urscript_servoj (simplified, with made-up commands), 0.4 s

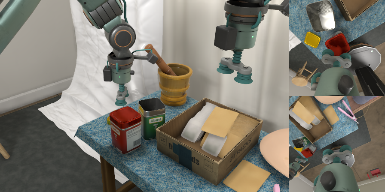R joints 139 -8 18 70 17 -68 4, 626 -94 345, 0 0 -100, 0 -100 0, 40. L joints 138 -12 -6 107 -15 -31 -22, 521 205 168, -1 0 -100, -54 -84 0, 40. Torso joints 402. Camera 247 -440 571, 41 77 -49, 88 -47 0
right: servoj([2.4210, -0.1399, 0.3216, 1.2232, 0.2891, -1.1806, 0.0677])
right: rq_move(0)
left: servoj([2.4094, -0.2053, -0.1052, 1.8757, -0.2601, -0.5334, -0.3818])
left: rq_move(0)
set_torso([0.402])

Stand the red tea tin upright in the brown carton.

right: servoj([2.4197, -0.1395, 0.3215, 1.2236, 0.2888, -1.1797, 0.0676])
left: servoj([2.3768, -0.2003, -0.0739, 1.8459, -0.2301, -0.5226, -0.4045])
